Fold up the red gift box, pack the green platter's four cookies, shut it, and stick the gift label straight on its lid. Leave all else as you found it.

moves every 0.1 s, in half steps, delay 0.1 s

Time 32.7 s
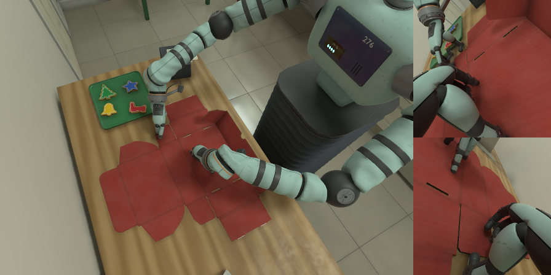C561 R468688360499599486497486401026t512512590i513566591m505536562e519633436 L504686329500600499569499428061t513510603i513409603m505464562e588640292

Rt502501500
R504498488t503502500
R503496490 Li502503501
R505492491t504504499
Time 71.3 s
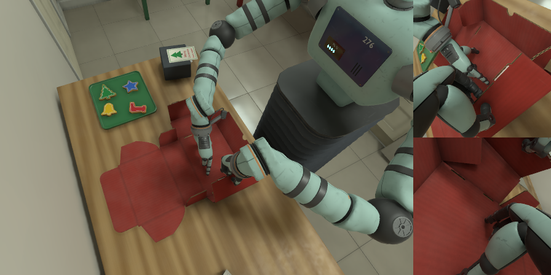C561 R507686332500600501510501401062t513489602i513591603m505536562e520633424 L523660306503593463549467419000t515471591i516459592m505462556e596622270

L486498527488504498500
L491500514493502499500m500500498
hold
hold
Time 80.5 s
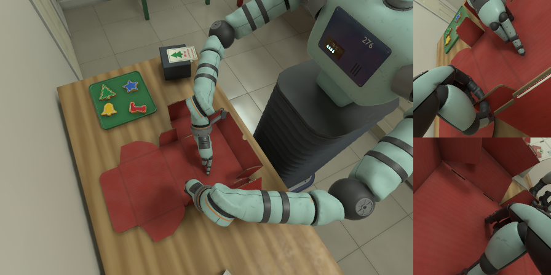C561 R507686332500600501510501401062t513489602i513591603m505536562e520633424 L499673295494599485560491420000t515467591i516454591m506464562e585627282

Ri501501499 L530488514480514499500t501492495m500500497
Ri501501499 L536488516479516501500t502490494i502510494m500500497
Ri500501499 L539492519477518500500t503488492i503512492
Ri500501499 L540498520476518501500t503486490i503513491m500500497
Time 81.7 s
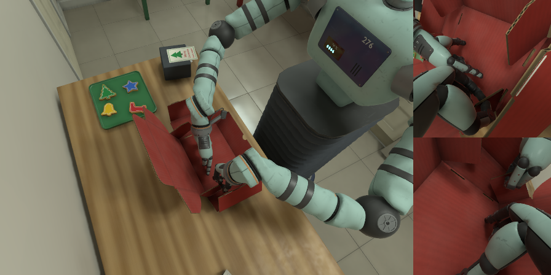C561 R507686331500600501511501401062t513489602i513591603m505536562e520633424 L517674303485590458541467415000t516467591i516455591m506463553e597630273

Ri500501499
Ri500501499
Ri500501499
Ri499501499
Ri499501499
hold
Ri500501499
Ri500501499
Ri500501499
Ri500501499
Ri500501499
Ri500501499
Ri500501499
Ri500501499
Ri500501499
Ri500501499
Ri499502499 Lt500483487
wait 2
Rt498506501 L513512506
Ri500501499 L525522510
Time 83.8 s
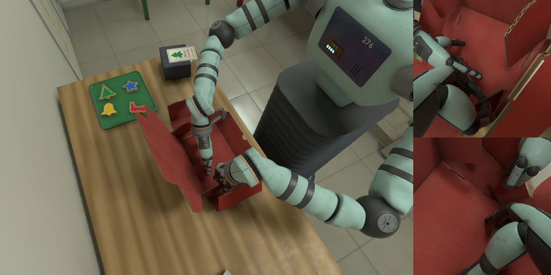C561 R508686331500600501511501401062t513489602i513591603m505536562e520633424 L518674303485590458541467415000t516467591i516455591m506463553e598630273

L524524509
R500516503i500500499 L517522508
R500502503i500500499 L511516506
R500484503i500501499 L507512503
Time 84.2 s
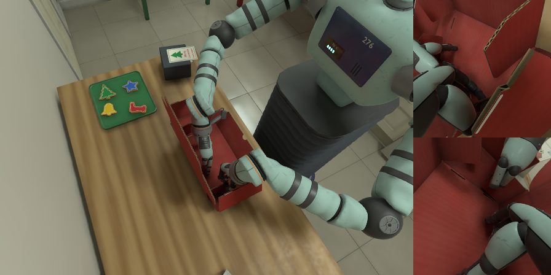C561 R508686331500600501511501401062t513489602i513591603m505536562e520633424 L522678305485590458541467415000t515467591i516455591m506463553e601633273

R503458505 L504506501498500499500
R508432512t501499501i500501499
R513414519t501496501i500501500
R515406525497506500500t502496500i500501500
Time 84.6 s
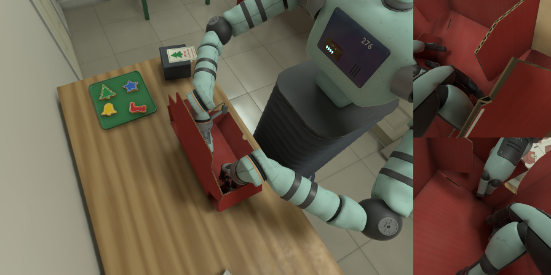C561 R508678332500600500510500401056t511494603i513588604m505536562e518630427 L523680306485589458541467415000t515468591i516455591m506463553e602634273

R513418544489522504500
R512440561478538508500
R511466568473548511500
R510488570470552512500e547556595
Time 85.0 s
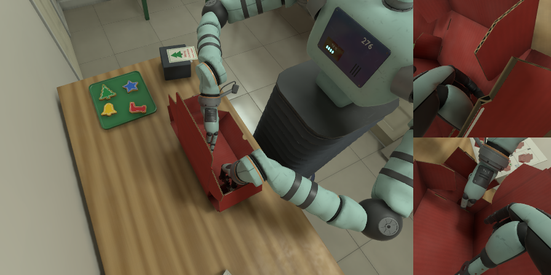C561 R511661341496600492495491401060t513489603i513589604m505536562e515625441 L523680306485590458541467415000t515468591i516455591m506463553e602634273

R509498569468554510500e566576584 Le497506507
R507500568470554512500
R507500568469556513500
R507500565469556513500
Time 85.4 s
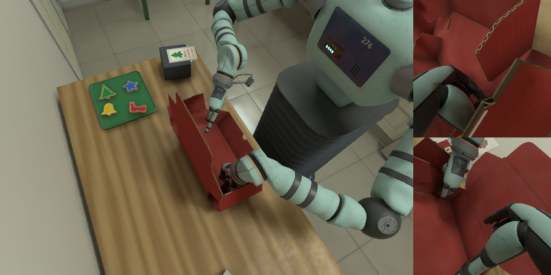C561 R512660355481595474459468414060t513490603i513589604m505536562e528638460 L523680306485589458541467415000t515468591i516455591m506463553e602634273

R507500558474548513500
R506500546480538509500
R504500527488522506500
R501500508
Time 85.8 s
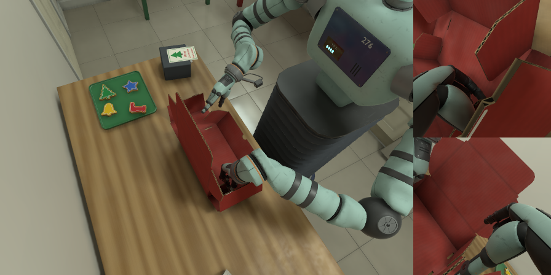C561 R512659367463586465437449441060t513490603i513589604m505536562e548653468 L523680306485589458541467415000t515468591i516455591m506463553e602634274

R499500502502502501500
hold
hold
R503498500
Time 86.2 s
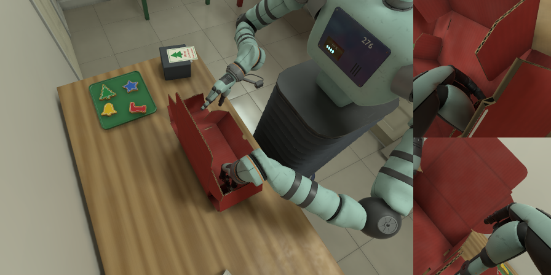C561 R512659369460585466435448444060t513490603i513589604m505536562e551654468 L523680306485589458541467415000t515468591i516455590m506463553e602634274

Li503515490
Rt504502501i500502499m500500501
Rt528519501i502510495m500499512
Rt548545491i505519490m498524538
Rt545568474i508529480m498568537
Rt515577460i508525480m499586514
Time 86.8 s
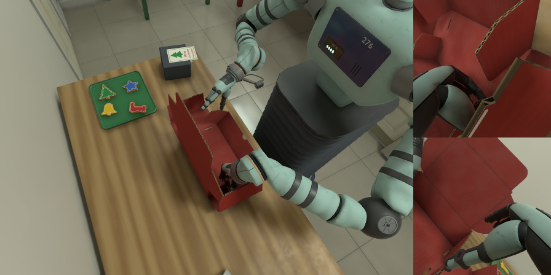C561 R512660368460585466435448444048t539505604i515596601m505537578e551654468 L523680306485589458541467415000t515468591i516455591m506463553e602634274

Rt491558467i505515486m501568490
Rt482533481m501532484
Rt486514493m500511491
Rt492506497i501503496m500506494
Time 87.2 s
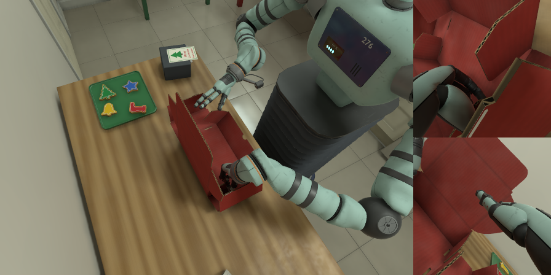C561 R512660368460585466435448444028t558578567i522617586m504619594e551654468 L523680306485589458541467415000t515468591i516455591m506463553e602634274

R505508504t495503499m500505496
R511526506t497502499m500503497
R515544507
R518560509e532506518
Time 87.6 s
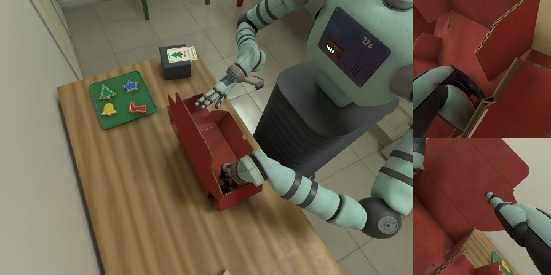C561 R513662369460585466435448444024t547587563i522618585m504629586e553655469 L523680306485590458541467415000t515468591i516455591m506463553e602634274

R521564509m500499500e532504518
R519558508500498500500m500499500e530506514
R509544505t501499500m500503496e521506506
R496530499499500502500e507504498
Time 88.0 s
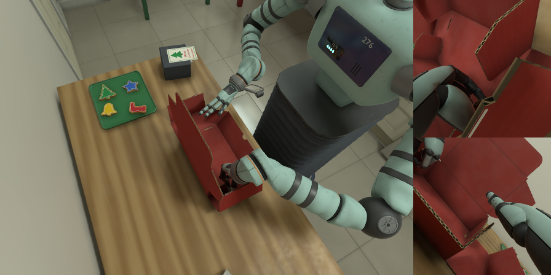C561 R517676371460585465436448444021t546588562i522618585m504625591e560656473 L523680306485589458541467415000t515468591i516455591m506463553e602634274

R489518494t500499500
R488512493t500500501
R487506494501500498500
R487502494t500501500m500501498
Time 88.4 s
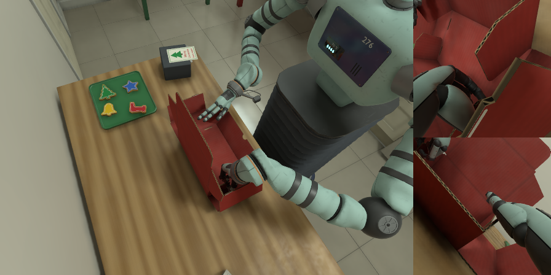C561 R515681370460585465436447444023t547587562i522618584m504626589e560657472 L523680306485589458541467415000t515468591i516455591m506463553e602634274

R485500493503502497500m500502497
R479498488505502494500i500503497
R471498485505502494500m501503496 Lt500482486i503515491
R469500485
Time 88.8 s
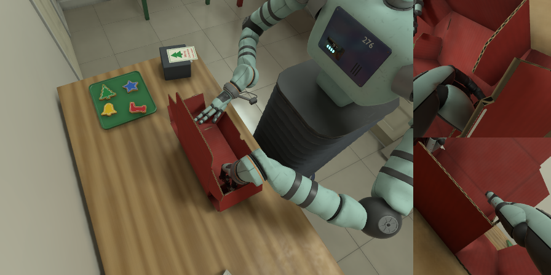C561 R511682368462587467434450444022t547587562i522619584m503626590e557657469 L523680306485589458541467415000t515468591i516455591m506463553e602634274

R471502485500502500500m500503496
R474502484499502502500
R479504488500500500500
R489504494503500497500
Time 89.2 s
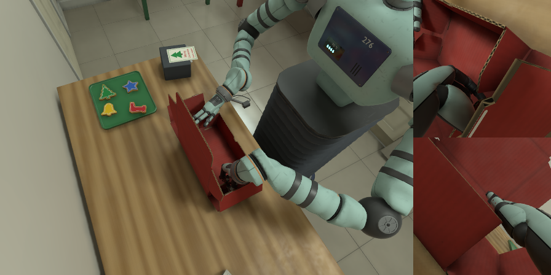C561 R505682364463587468433451444023t547587562i522621581m504626589e553657464 L523680306485589458541467415000t515467590i516455591m506463553e602634274

R498506499505500494500
R502510501506500492500m500502497e486494499
R503516503506500492500e487494500
R503520503506500492500m500500499
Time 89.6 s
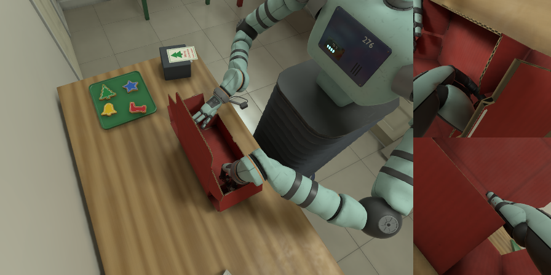C561 R504683364465589470432454443025t547587562i522621581m504630585e550656463 L523680306485589458541467415000t515467591i516455591m506463553e602634274

R503520503m500499500
R500520503505500497500
Rm499498502
Rt501499501m499497502
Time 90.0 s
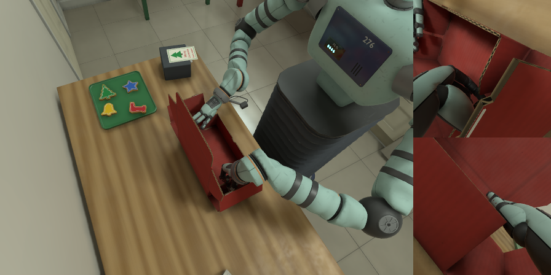C561 R504684364468591472430458442026t546588562i522621581m504633580e549656463 L523680306485589458541467415000t515467591i516455591m506463553e602634274

Rm499496503
Lt501484491i503514493
Lt500492499i500501506m500503508
Rt502499500m499492507 Lt499509512i498483515m498494533
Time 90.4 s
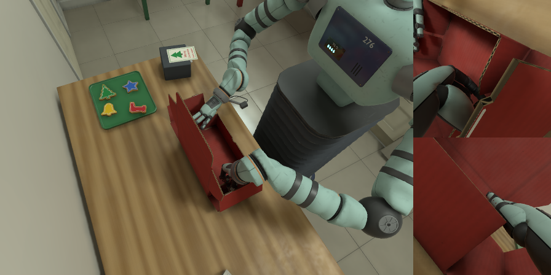C561 R504684364469591472430458442027t546588563i522621581m504633579e548655463 L523680306485589458541467415000t515467591i516455591m506463553e602634274

Rm499493508 Lt496531514i499463514m497466550
Rm499493509 Lt497540509i502463507m497452543
Rm500493509 Lt499530503i504473499m497447531
Rm500492510 Lt501518498i503487497m498448525
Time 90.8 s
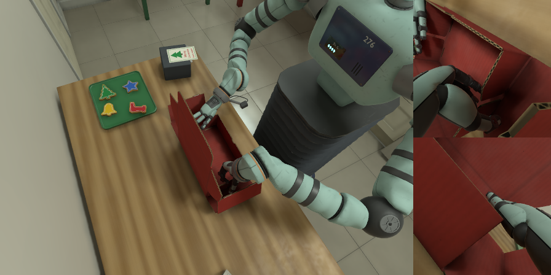C561 R504684364469591473430459442026t546587563i522621581m503632579e548655463 L524678307484589457541466415035t512492606i514424607m505465581e602634273

R496520499 Lt501509498m499443521
Rm501491510 Lm499436518
Rm501491511 Lm500430516
Lm501426513
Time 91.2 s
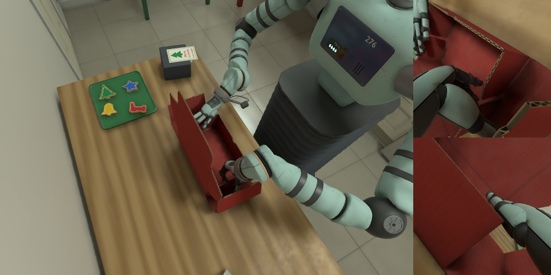C561 R505684364469591473430459442026t546587562i522621581m503632580e548655462 L524677306484589457541467415059t513510604i517414605m504462584e602633273

Rm501490512 Lt500497501i500499500m501425513
Rm499490511 L491512495t500490501i500505500m499461522
Rm497493507 L491490495t500485501i500510500m499467522
Rt502499500 L491460498i501511500m499471519
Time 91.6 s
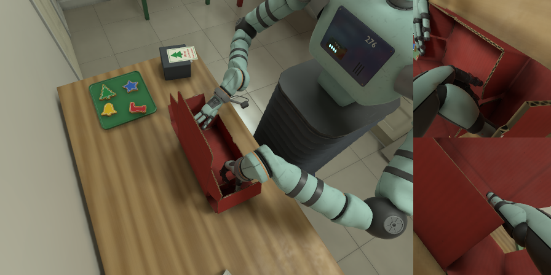C561 R505684364469591473430459442024t546587562i522621581m506627587e548655462 L524677306484589457541467415059t513509604i517414605m504462584e602633273

Rm497496503 L494430498t500490500i501510500
Rm500505495 L506408492509500502500t500497500i500501500m500498500
Rt501499501m500507494 L519414477525500510500t501486499i500508500m500505499
Rt498500501 L529444461541498516500t500496500i500504500m500499500e573506467
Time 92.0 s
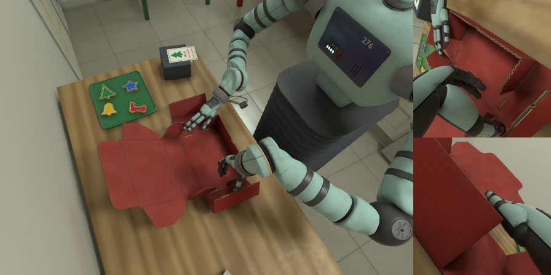C561 R504684364470592473429460442022t548587562i522621581m503621593e548655463 L524663305484590460541469414051t513494605i518427606m503432605e601625268

Rm500504496 L532482448552498519500m500499501e596536480
Rt498501501 L532504441556498523500m500497501e603548493
L532510441558496524500m500499500e596552506
Rt501500501 L531514443558496524500e580556519
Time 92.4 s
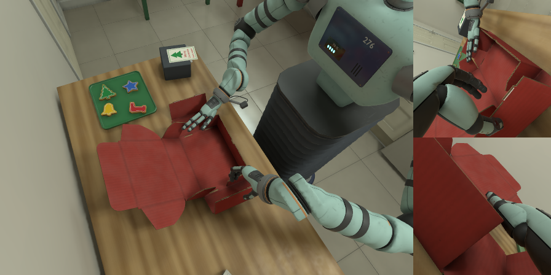C561 R504684364470592473429460442025t547587562i522621581m503629586e548655463 L530656296471596494543507410045t513489605i518431606m503432606e620630264

L531520443557496525500
Rt501499501 L523532452554496526500
Rt502499501 L516546464552498524500
Rt501500500 L512552476548500523500
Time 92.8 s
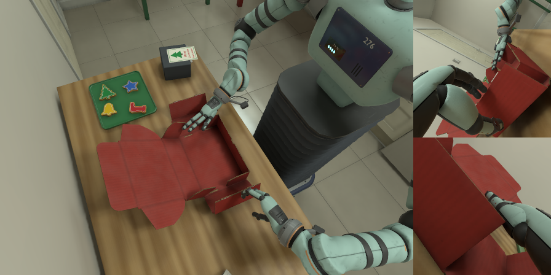C561 R505684364470592473430460442025t548587563i522621581m503629586e548656463 L537660286454583531540551424045t513489605i518431606m503431605e633642269

L508548483539498521500
L502532491526498513500e482530535
L498514499
Rt498500501 L499504502
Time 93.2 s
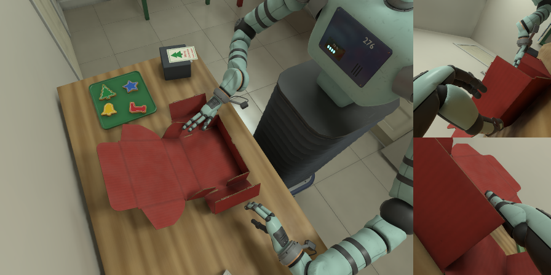C561 R505684364470592473429460442025t548587562i522621581m503629586e548655463 L539669282442562553530577443045t513489605i518431606m503431605e631651278

hold
L499498502
Rt499500500
hold
